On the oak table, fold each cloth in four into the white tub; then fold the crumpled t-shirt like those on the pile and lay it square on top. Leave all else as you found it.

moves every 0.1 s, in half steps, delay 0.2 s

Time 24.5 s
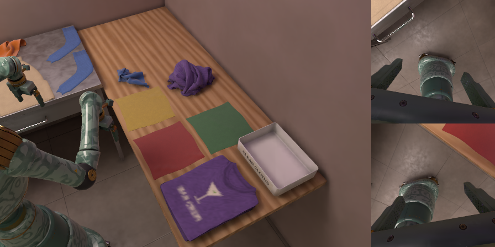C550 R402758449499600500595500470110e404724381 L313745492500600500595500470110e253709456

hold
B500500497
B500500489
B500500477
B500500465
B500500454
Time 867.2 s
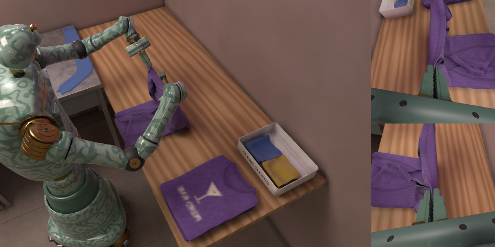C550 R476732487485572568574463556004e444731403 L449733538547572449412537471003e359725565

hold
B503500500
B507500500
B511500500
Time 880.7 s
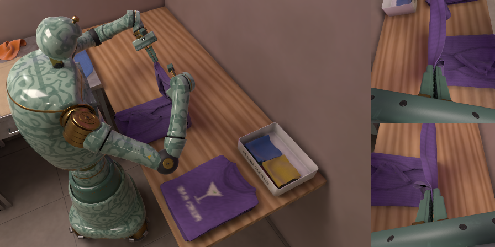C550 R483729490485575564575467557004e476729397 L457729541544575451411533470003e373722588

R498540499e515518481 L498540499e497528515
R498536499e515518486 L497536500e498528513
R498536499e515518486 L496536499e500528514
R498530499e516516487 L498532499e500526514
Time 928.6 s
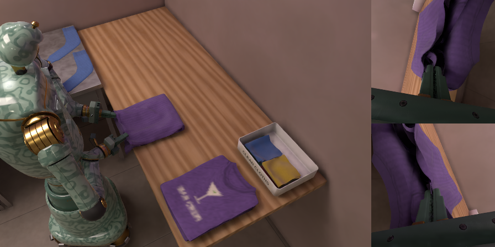C550 R418787475560522577535406499003e408756367 L401787508596528505473595485003e305747558

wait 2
R494500498 L496500499501500498500
R489500495503500500500 L491500499
R486500492 L487500498
R487500494503500500500 L487500498
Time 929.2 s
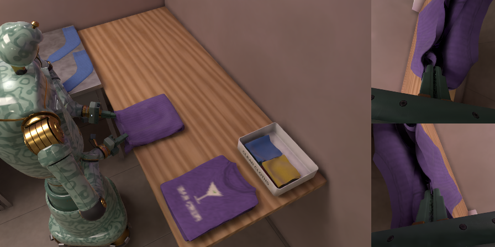C550 R417787475560521577535406499003e408756367 L400788508596528505473595485003e305748558

R487500494503500500500 L487502498501500498500
R487500494 L487502498
R487500494503502500500 L487500498
R489500495 L487500498e499496504
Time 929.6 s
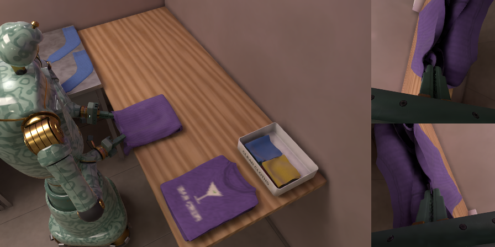C550 R415788474560520577535406497003e406756366 L398788508596527505474595486003e303747558

R492500497503500500500
L497498500501500498500
hold
hold
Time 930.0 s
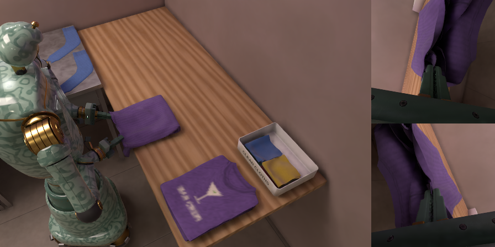C550 R413788473561519577535406495003e404757365 L395788507596527505474596486003e302746558

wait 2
L501500498
L500500500
R499500502 L498500503 B500499500
R497500505e504502508 L495500507 B500497500
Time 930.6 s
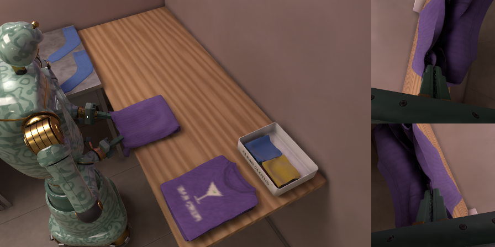C550 R413788473561518577535406495003e404757365 L395788507596526505474596486003e302747558

R494500508 L496498509 B500495500
R494498513 L495498511 B499493500
R491498516 L491500516 B499490501
R489500519 L489500519 B500488501
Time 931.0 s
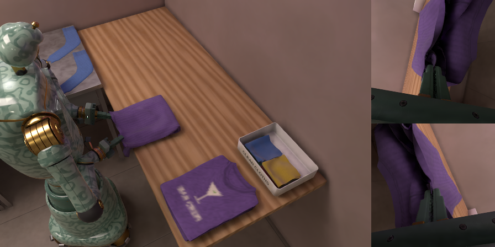C550 R413788473561518577535406495003e405757366 L395788507596526505474596486003e302746558

R488500521 L490500522 B500487500
R488500524 L490500525 B499487500
R486498527 L489498526 B499485501
R486498527 L486498527 B500484501
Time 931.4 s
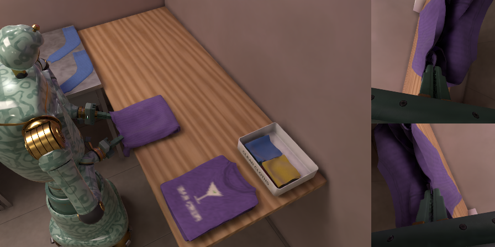C550 R413788473561518578535406495003e406760365 L395788507596526505474596486003e302742556

R486500527 L488500528 B500484501
R488500528 L487500530 B499484501
R485500529 L485500529 B499484501
R486500527e491510530 L486500527 B499484500
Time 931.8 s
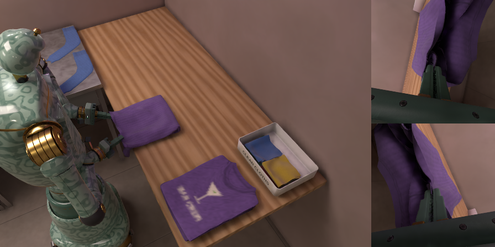C550 R413788473560518578535406495003e406762364 L395788507596526505474596486003e302738553

R487500525499502502500e492510529 L489500526 B499485500
R488498524 L489500526 B500485501
R487498522 L488498524 B500487501
R491500520 L490498518 B499489500
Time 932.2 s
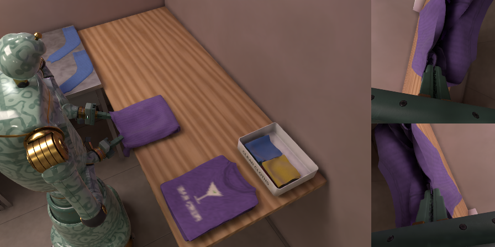C550 R412788473561519577535406495003e407765364 L395788507596526505474596486003e303733550

R490500518 L490500518 B499490500
R492498514 L492500514 B500491501
R496498509 L495500511 B500493501
R498500506
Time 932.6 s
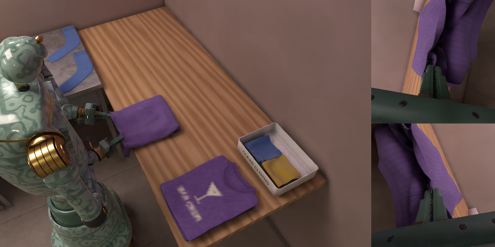C550 R412788473561519577535407495003e407766364 L395788507596526505475596486003e304730547

L498500503 B500498500
R496498502
hold
hold
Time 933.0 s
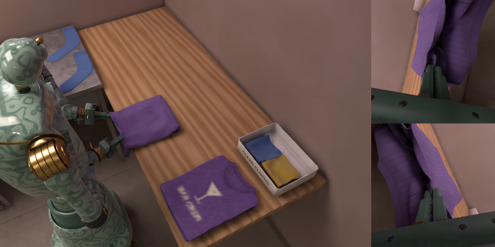C550 R413788472560519577535407495003e407767364 L395788507596526506475596486003e304728546

hold
hold
L500500500500500500506
L498500499507502500500
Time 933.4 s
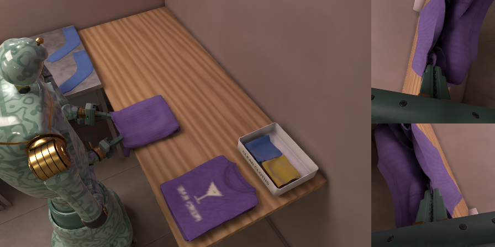C550 R412788472560519577535407495003e407767364 L395788507596526506475596486003e304728546

L497500500514502498509
L496500499517502497500
L496502499516502499500
L491502499510502497500
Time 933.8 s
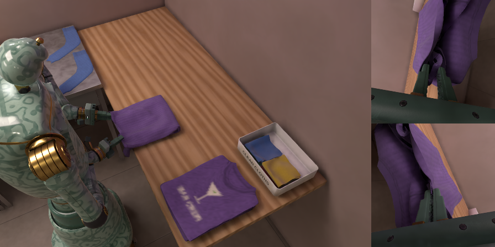C550 R412788472560519577535407495003e407767364 L395788507597525506475596491016e304729545

L487502498503500495500
L486502500501498496500
L486502500501498496504
L485502497501498496500
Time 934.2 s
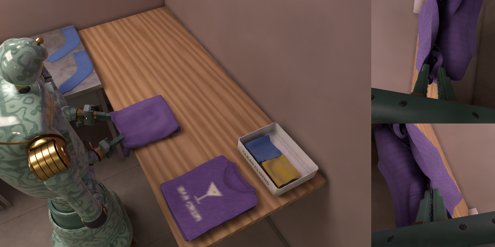C550 R412788472560519577535407495003e407767364 L393789507597523507477597498016e303729545

L485500497499498494509
L481500499500498493500
L478502499500498493505
L476502500502498494500
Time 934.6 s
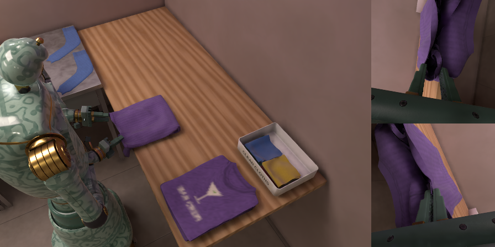C550 R412788472560519577535407495003e407767364 L390789507598519508481598498025e302730544

L477502498500496493540
L484506501501494488540
L496512502501494484540
L511522508503494482540
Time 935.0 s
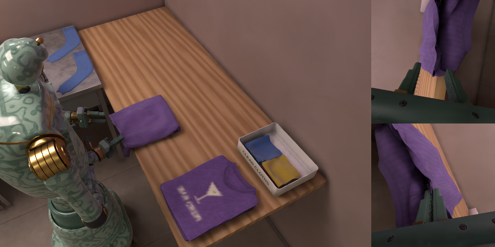C550 R412788472560519577535407495003e407767364 L385790507598515510486599498060e300731542

L521526512503498485500
L518516510
hold
hold
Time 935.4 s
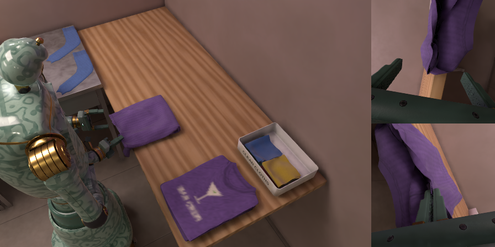C550 R412788472560519577535407495003e407767364 L387794508599503514497600500110e302738538

L498500499
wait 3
L500502500
hold
hold
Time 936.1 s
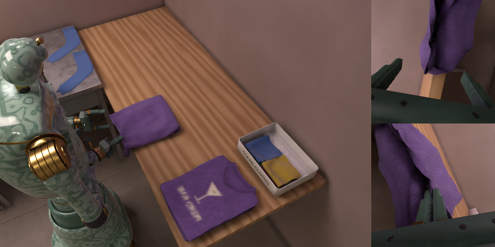C550 R412788472560519577535407495003e407767364 L387794509599502513498600500110e303738538

hold
L506502502500498497500
L512506504
L515508506501500498500
L515506506501500498500
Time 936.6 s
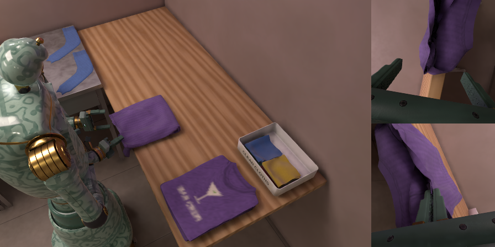C550 R412788472560519577535407495003e407767364 L388795509599502513498600500110e303739537

L523504506
L529500503
L532500503
L531500505
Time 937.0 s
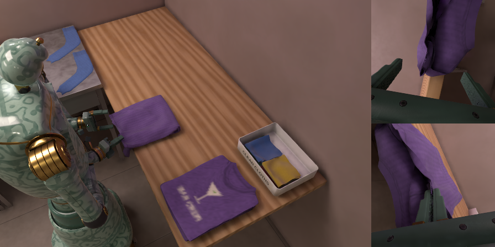C550 R412788472560519577535407495003e407767364 L392796510599500514500600500110e305741536

L533498506
L532498503
L532500503
L529500503500502500497
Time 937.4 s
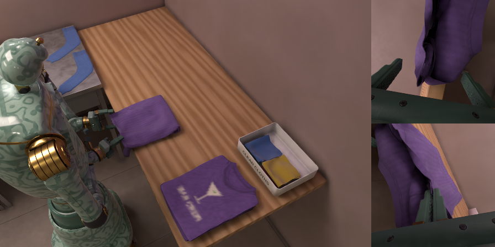C550 R412788472560519577535407495003e407767364 L399796511599500514500600500110e308743536

L518496503
L506492502500500500494
L500490500
L498492499
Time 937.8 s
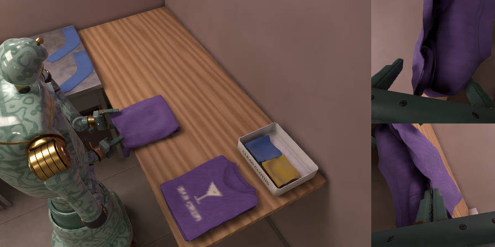C550 R413788472560519577535407495003e407767364 L405796512599500513500600500107e311744536

L495494497
L491496496500500500497e501496506
L489498495
L489498495
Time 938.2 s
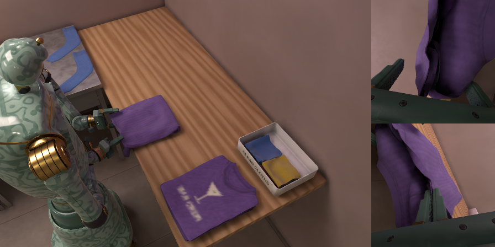C550 R413788472560519577535407495003e407767364 L404795512599500514500600500104e310744537

L487498494
L487498494500500500497
L489498495
L491498496
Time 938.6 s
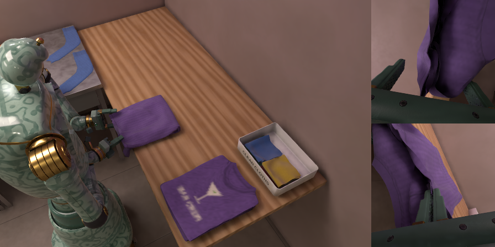C550 R412788472560519577535407495003e407767364 L402794511599500514500600500101e310743537

L489496495
L489496495500500500497
L489498495
L489498495
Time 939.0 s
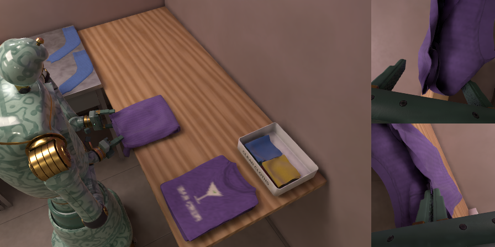C550 R413788472560519577535407495003e407767364 L400794510599500514500600500098e308742537

hold
hold
hold
hold
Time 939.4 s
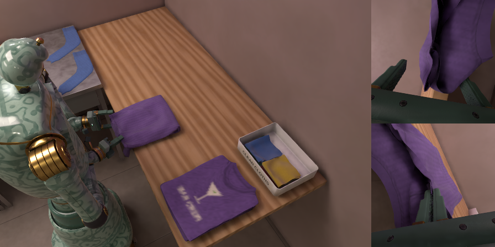C550 R412788472560519577535407495003e407767364 L398793509599500514500600500095e307742537

hold
L500498500500500500490
L500496500499500502500
L500494500499500504485
L500494500
L500492500499500504473
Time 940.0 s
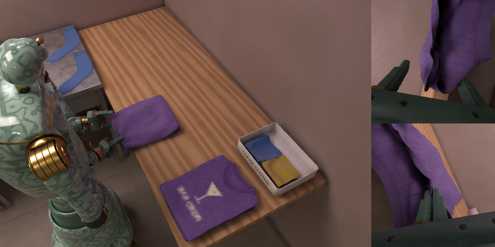C550 R412788472560519577535407495003e407767364 L398793509599501514499600500085e307742537

L502492501498500506500
L502492501500500507500
L500494500
L498496499499500502500
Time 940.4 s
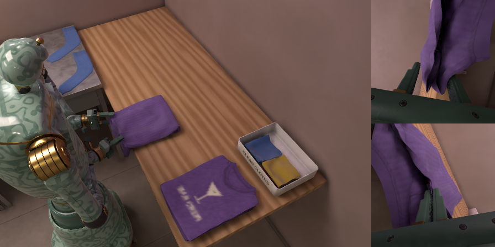C550 R412788472560519577535407495003e407767364 L398792509599504514496600499048e307740539

hold
L500500500
hold
hold
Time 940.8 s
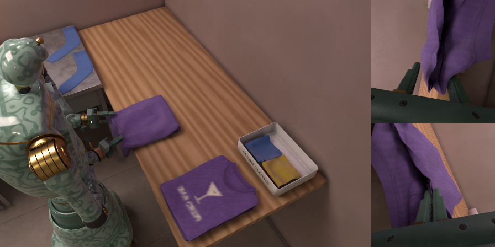C550 R412788472560519577535407495003e407767364 L398791509599507514493600499048e306739540

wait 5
L498506499500500503477
L498512499499500504461
L500514500499500504500
L500512500499500504491
L500508500500500503495
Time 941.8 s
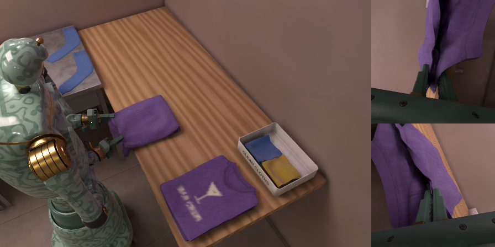C550 R412788472560519577535407495003e407767364 L398793509599509514491600498008e306739539

L498506499
hold
hold
hold
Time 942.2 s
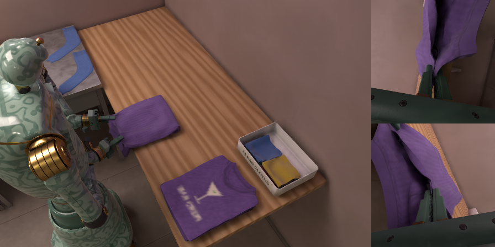C550 R412788472560519577535407495003e407767364 L398795509598510514490599499006e307740539

hold
R498498499500500500515
R497498498500500500517
R495498494498498496500
R492498490496496492503
R490498486494496491500
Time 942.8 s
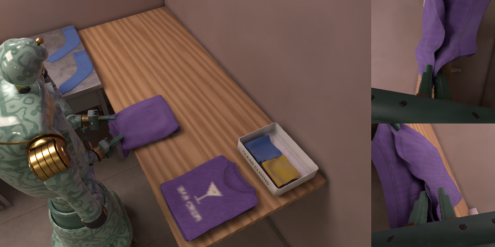C550 R412787472560519577535407496020e407767364 L398795509598510514490599499006e307740539

R492498487494496491500
R493498493e535492512
Re565486536
R502498501e575480550
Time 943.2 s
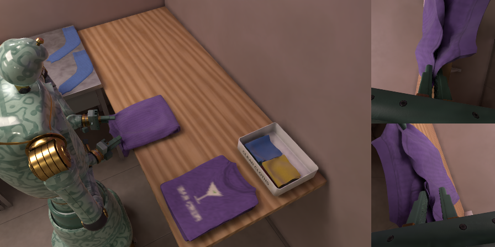C550 R410787470559519578529404500023e408766362 L398795509598510514490599499006e307740539

Re571478555
R502498501e566476559
Re558472563
Re552470566
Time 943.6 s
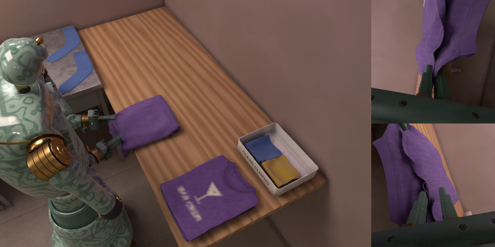C550 R410787469559518579529404501023e422763370 L398795509598510514490599499006e307740539

R502498501e545468568
Re539466569
R502498501501500498503e532466566
R497498498498500496500e517480541
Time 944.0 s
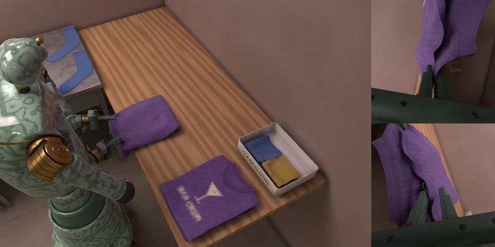C550 R410787469559519579529404501023e433757383 L398795509598510514490599499006e307740539

R493498493495498494500e506492519
R493498493e506490519 L500498500
Re509482533
Re507478542
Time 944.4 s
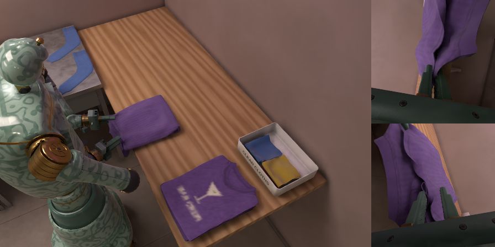C550 R409787468558518579527404503026e437752392 L398795509598510514490599499006e307740539

R497498498498498496504
R492496490495494489500
R492496487495494489500
R496498492e503494507
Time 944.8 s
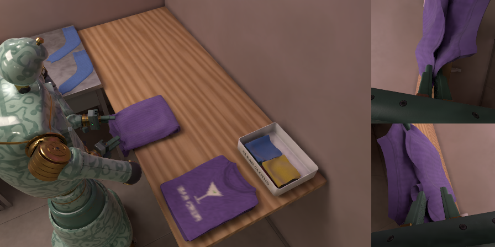C550 R409787468558518580525403504028e439748399 L398795509598510514490599498006e307739539

R500500497498500499505e502490518
R496498495498498496500e504494512
R492496487495494489505e504498501
R488496482493490485500e503498495
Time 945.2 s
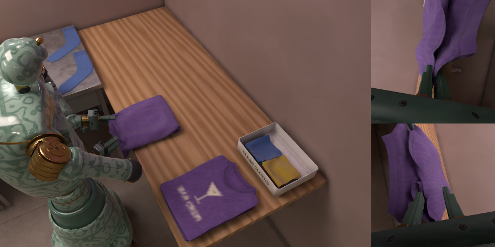C550 R408787466556517581520402507035e440747400 L398795509598510514490599499006e307739539

R487496481491490484508e503498492
R493500478495490489500e508500481
R504504473500490493508e513500470
R512506472505490496500e517498465 L500500500
